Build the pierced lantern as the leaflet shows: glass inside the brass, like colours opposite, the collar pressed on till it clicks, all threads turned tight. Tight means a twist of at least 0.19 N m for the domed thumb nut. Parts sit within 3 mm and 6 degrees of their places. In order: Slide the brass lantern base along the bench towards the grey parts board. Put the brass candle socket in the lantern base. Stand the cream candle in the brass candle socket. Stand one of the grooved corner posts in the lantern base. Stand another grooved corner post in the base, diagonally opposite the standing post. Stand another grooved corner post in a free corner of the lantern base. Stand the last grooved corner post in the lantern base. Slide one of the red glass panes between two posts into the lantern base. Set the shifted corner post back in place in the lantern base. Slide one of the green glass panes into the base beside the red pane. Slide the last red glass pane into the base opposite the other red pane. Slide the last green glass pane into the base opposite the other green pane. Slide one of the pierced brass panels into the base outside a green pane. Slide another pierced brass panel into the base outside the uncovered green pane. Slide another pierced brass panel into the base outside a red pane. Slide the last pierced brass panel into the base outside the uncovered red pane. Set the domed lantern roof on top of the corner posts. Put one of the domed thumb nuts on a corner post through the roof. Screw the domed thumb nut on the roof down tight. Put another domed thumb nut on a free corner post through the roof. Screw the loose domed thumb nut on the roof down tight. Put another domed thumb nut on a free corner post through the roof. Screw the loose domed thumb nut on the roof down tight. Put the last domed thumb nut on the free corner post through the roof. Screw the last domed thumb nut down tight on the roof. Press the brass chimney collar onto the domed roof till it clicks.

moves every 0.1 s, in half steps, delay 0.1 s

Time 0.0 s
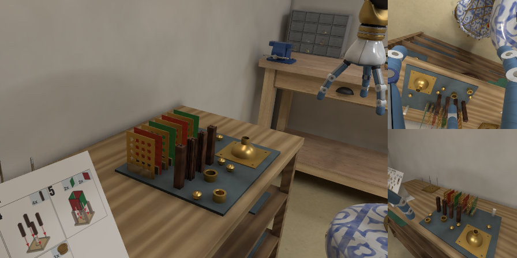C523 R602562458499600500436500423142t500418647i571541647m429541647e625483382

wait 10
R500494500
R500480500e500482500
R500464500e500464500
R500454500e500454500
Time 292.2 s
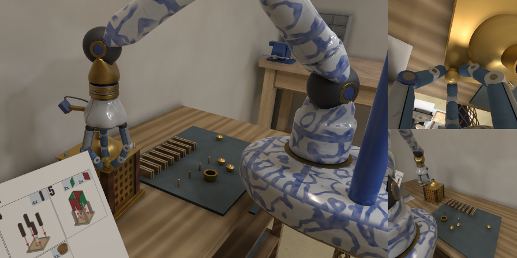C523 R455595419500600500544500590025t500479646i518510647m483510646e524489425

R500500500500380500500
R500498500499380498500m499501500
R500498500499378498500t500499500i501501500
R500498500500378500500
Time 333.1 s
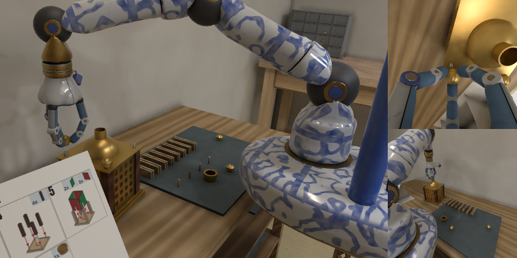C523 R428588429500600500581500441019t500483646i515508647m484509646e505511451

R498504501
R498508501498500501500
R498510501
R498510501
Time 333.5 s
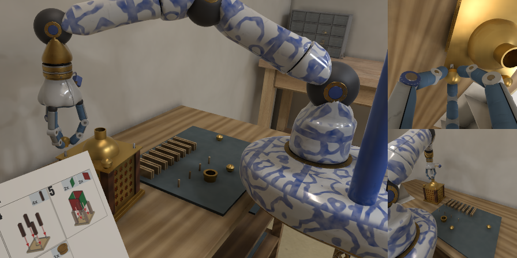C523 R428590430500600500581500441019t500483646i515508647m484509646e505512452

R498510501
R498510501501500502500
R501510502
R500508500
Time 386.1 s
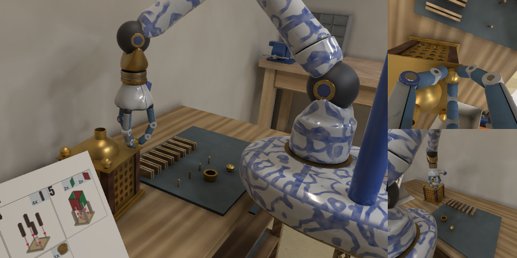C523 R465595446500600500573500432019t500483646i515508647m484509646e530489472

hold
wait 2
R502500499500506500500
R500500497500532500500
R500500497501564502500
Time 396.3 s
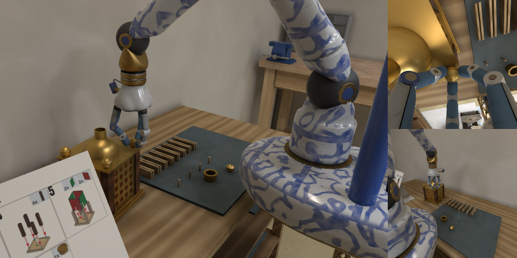C523 R465595446500600500600500501019t500482646i516509646m486508646e528485427

R498496501501572502500
hold
R500496503500504500500
hold
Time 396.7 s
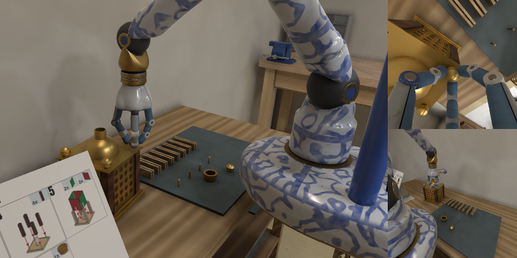C523 R465595446500600500595500469019t500482646i516509646m486508646e528486422

R500500500
hold
hold
hold
R500500500500500500500
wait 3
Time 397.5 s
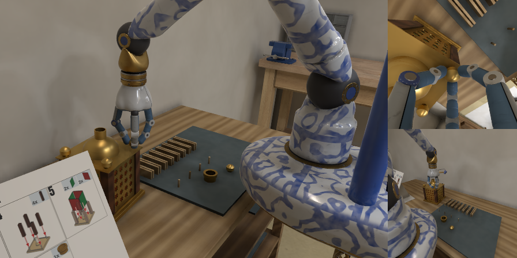C523 R465595446500600500595500469019t500482646i516509646m487507646e528486422

R500498500500498500500t500513494i487489492m512489492
R500498503500486500500t500507498i494495497m506494497e499502496
R500496503500468500500t500500499i500500501m500501500
R500496503500432500500t500499500i501500500m500501500e502496509
R500498503499398498500t500499499i502500499m499501499
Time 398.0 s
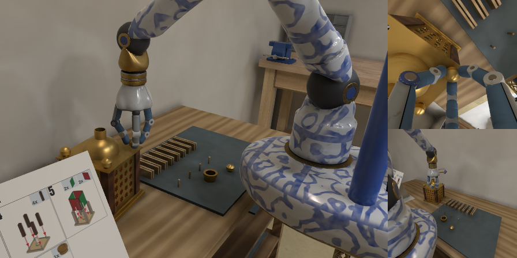C523 R465595446500600500599500486022t500480647i517510647m485508647e528486422

R500498500499382498500t500498500i502500499m500501499
R500498500500378500500t500497500i503501500m499501499
R500498500500378500500t500498500i502501500
R502500499499380498500i501500500
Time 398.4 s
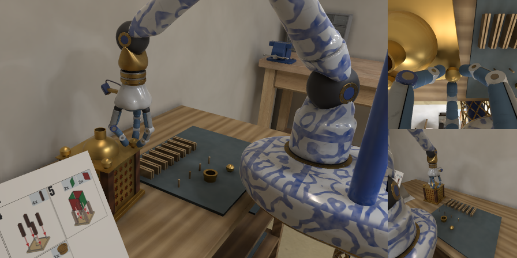C523 R465595446500600500575500566027t500478647i519511647m483509646e529484429

R500500500499378498500m498502500
R501500502500378500500
R500500500500380500500
R500498500499380498500i500501500
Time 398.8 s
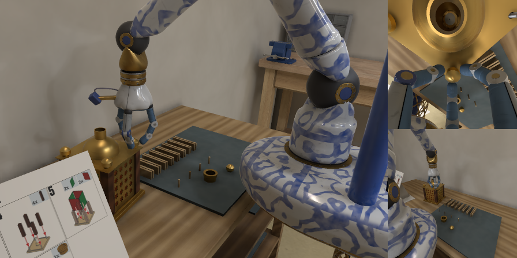C523 R465595446500600501495499600029t500478646i520511647m481511646e529483435

R500498500499380498500
R500500500499378498500
R500500500499378498500
R500500500499380498500
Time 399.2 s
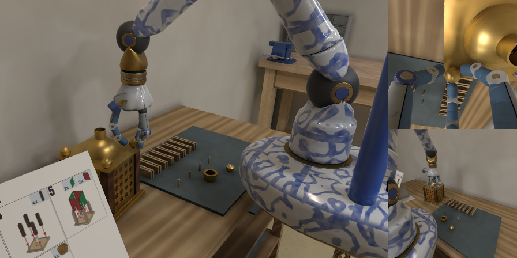C523 R465595446500600500419500558029t500478646i520511647m481511646e530482442

R500500500499380498500
R502500499499380498500
R500500500499378498500
R501500502499378498500
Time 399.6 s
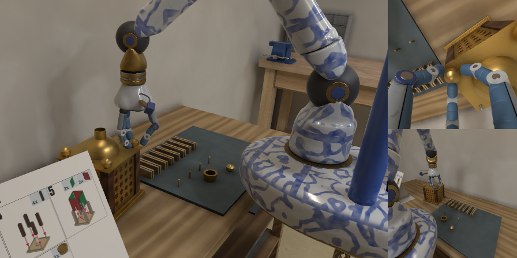C523 R465595446500600500404500474029t500478646i520511647m481511646e530483448

R500500500500378500500
R500500500500380500500
R502500499499380498500
R500500500499380498500
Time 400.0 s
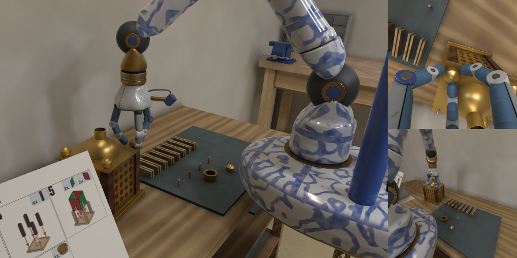C523 R465595446500600500460500408029t500478646i520511647m481511646e530484455

R500500500499378498500
R500498500500378500500
R500498500500380500500
R500500500499380498500
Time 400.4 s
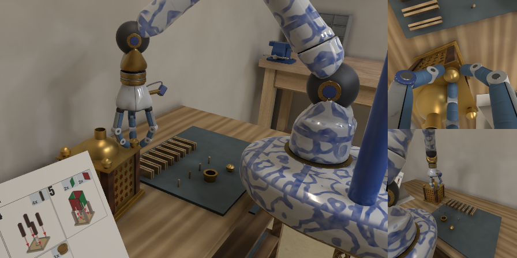C523 R465595446500600500547500412029t500478646i520511647m481511646e530486462

R500500500499378498500
R500500500500378500500
R502500499498380501500
R502500499499388498500
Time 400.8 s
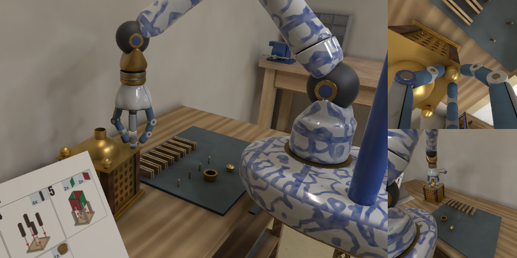C523 R465595446500600500596500471029t500478646i520511647m481511646e530488468

R500500500500428500500
hold
R500500500500496500500
hold
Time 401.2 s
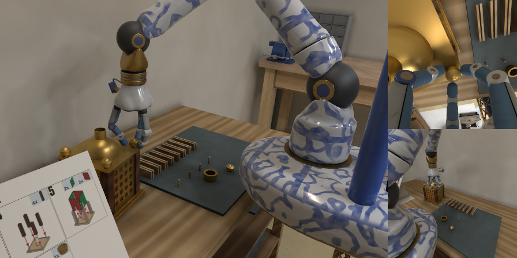C523 R466595445500600500597500525029t500478646i520512647m481511646e530490473

hold
R502500499500514500500t500502500i498499500m502499500
R502500499500534500500t500504500i496498500m504498500
R500500500500568500500t500504500i496498500
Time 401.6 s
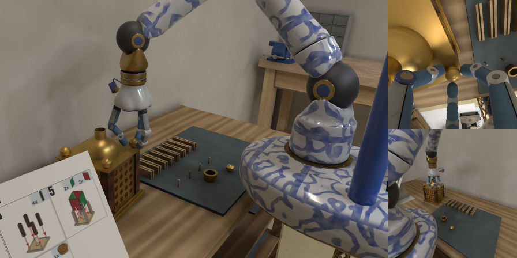C523 R466595445500600500598500518027t500479646i519511647m482511646e530490472

R500498500500602500500t500504500i499500500m504498500
R500498500500618500500t500499500i501500499m504498500
R500498500501622502500t500499500m504498501
R501500502501622502500m502499500
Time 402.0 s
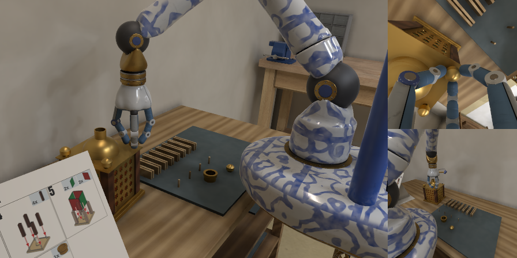C523 R465595445500600500585500447023t500479647i519511647m486509647e530487465

R501500502501622502500t500507498i493496498m505496497
R501500502500622500500t500512495i487493495m510492493
R501498502500622500500t500516493i484491492m515489490
R501498502500620500500m515488490
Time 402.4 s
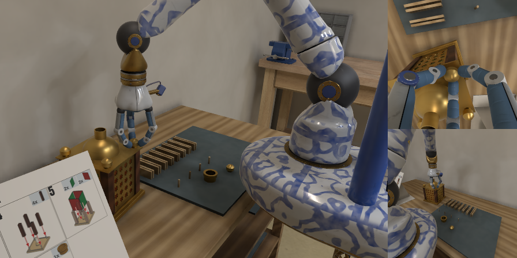C523 R465595446500600500511500401020t500480647i515509645m487510647e530484457

R503498500500622500500i488492493
R503498500500622500500
R503498500500620500500i488491493
R503498500500620500500
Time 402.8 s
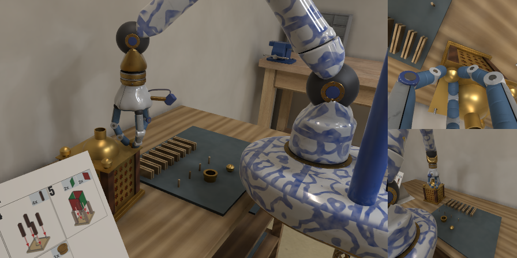C523 R465595446500600500438500422019t500481647i514509645m487510647e530483453

R503498497500622500500
R503498497500622500500t500513494m514487490
R503498497500622500500
R503498497500620500500
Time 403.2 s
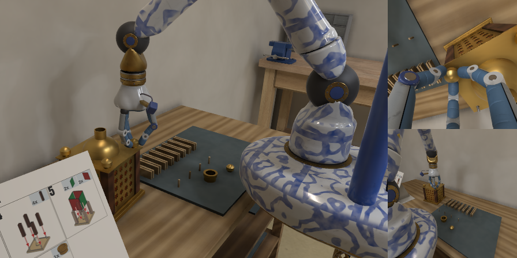C523 R465595446500600500401500511019t500481647i514510645m487510647e530483445

R503498497500620500500
R503498497502622499500i489490493m515485489
R502498496503622500500
R502498496501620502500
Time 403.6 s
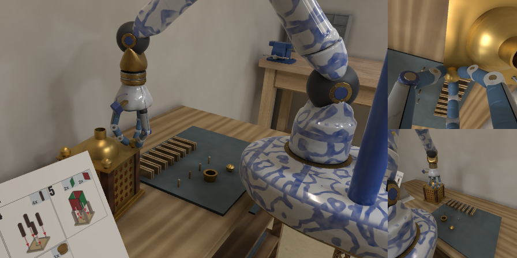C523 R465595446500600500446500584019t500481647i515510645m487509647e529483438

R502498496501620502500
R500498497500622500500
R499498496500622500500
R500498497501620502500
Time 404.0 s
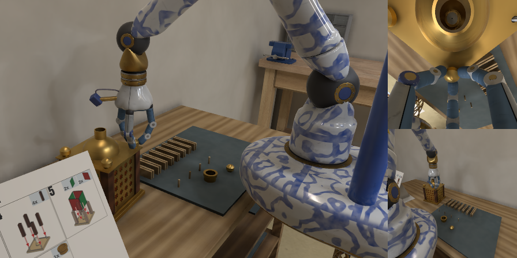C523 R466595446500600500532500595019t500481647i515510645m487509647e529484432

R499498498501620502500
R497498497501622502500
R499496498500622500500
R497496500500622500500
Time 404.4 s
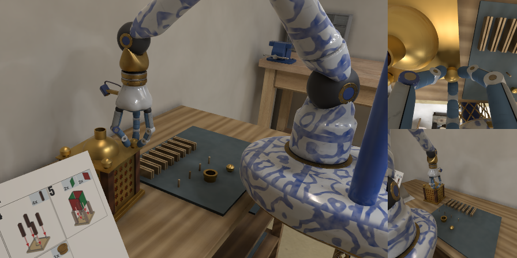C523 R466595446500600500594500534019t500481647i515510645m487509646e528485425

R497498500502612499500e494518454
R497496500503570500500
R498496501501526502500
R498498501500504500500
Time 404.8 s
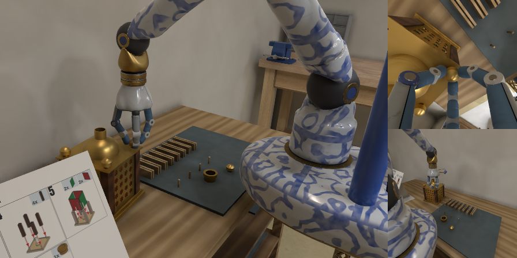C523 R465595446500600500595500470019t500481647i515509646m487509646e527487419

hold
R498496501
R498496501500496500500t500511495i492492495m511490492e501502494
R498496501500486500500t500504499i497497499m504496498e498504491
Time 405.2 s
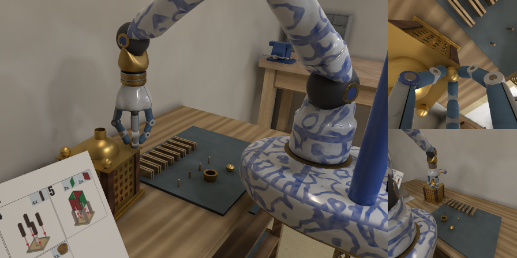C523 R465595446500600500595500469019t500481647i515509646m487509646e527488418

R498496501500468500500t500499500i501500500m499500500e499502493
R498498501500430500500t500499500i501500500m499500500
R498500501500396500500t500498499i502500499m499501499
R501500502499380498500t500497499i502500499m499501499
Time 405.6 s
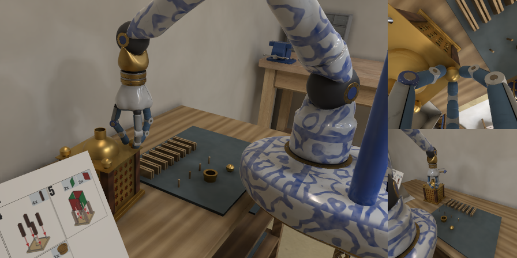C523 R465595446500600500600500505023t500480647i517511646m484509647e527487420

R501500502499378498500t500498500
R500500500500378500500
R500498500500378500500i499500500
R502498499499380498500
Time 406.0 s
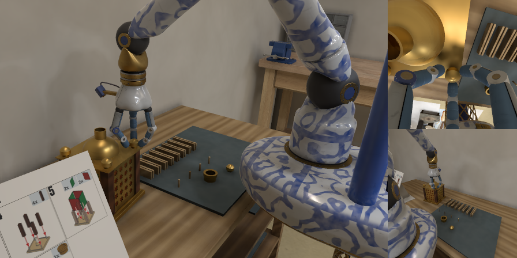C523 R465595446500600500558500581027t500478647i518511645m483511646e528484428

R500500500499380498500
R500500500499378498500
R500500500499378498500
R500500500499378498500
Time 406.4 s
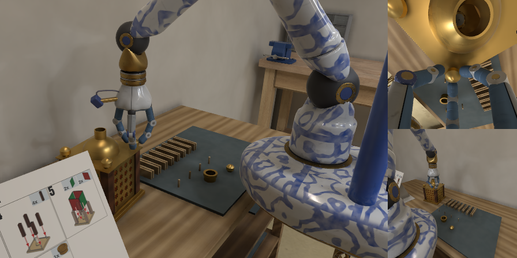C523 R465595446500600500473500596026t500478647i517511645m483511646e529483435

R500500500497380500500
R500500500497380500500
R500500500500378500500m501500500
R500500500500378500500e502498522
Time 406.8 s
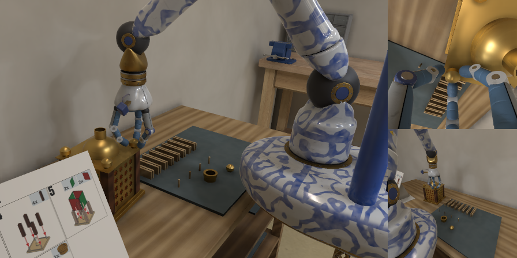C523 R465595446500600500408500539026t500478647i517511645m483511646e529482442

R502498499499378498500m502500500
R502500499499380498500m501500500
R500500500500380500500
R500500500500378500500
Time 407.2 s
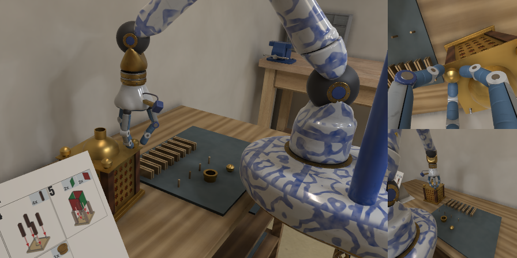C523 R465595446500600500412500453026t500478647i517511645m483511647e530482447

R500500500499378498500m502500499
R500500500499380498500m501500499
R500500500500380500500
R502500499500380500500i501500500m497501500
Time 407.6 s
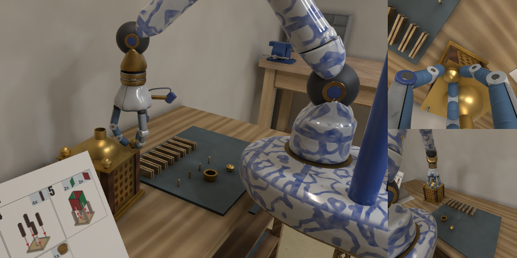C523 R465595446500600500482500402026t500478647i517511645m484511646e530483454

R502500499500378500500i501500501
R500500500500378500500i502500501
R500498500500380500500
R500500500499380498500
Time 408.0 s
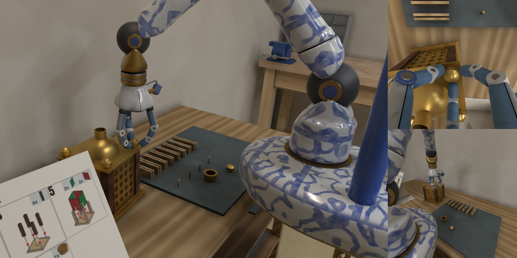C523 R465595445500600500566500425028t500478647i519511646m481512646e530485461

R500500500499378498500m499499500
R500500500500378500500
R502500499500386500500e501520543
R500500500500430500500
